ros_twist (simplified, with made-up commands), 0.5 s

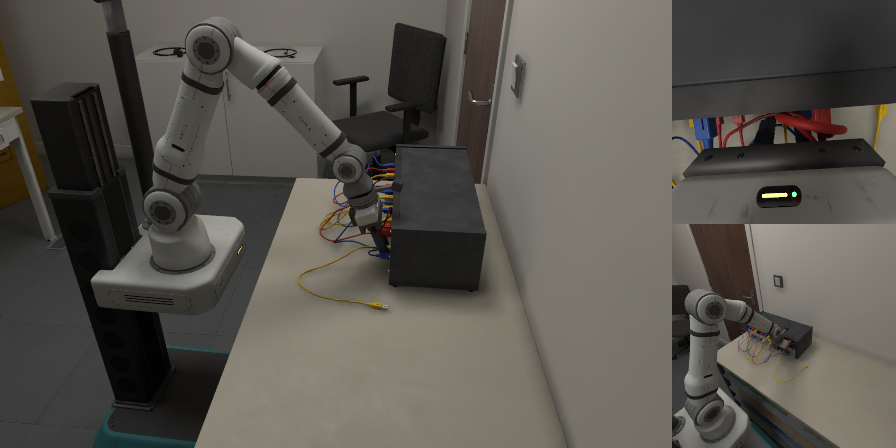R 573 3 54, 36 1 -93, 3 -100 0, 24. Base. Camera 629 -1067 745, -13 85 -51, 99 15 -1

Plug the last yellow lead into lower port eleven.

twist: {linear: {x: -0.106, y: 0.003, z: 0.088}, angular: {x: 0.00, y: 0.07, z: -0.07}}
gripper: {position: 0.030}
cmd_vel: {linear: {x: 0.000, y: 0.000}, angular: {z: 0.000}}
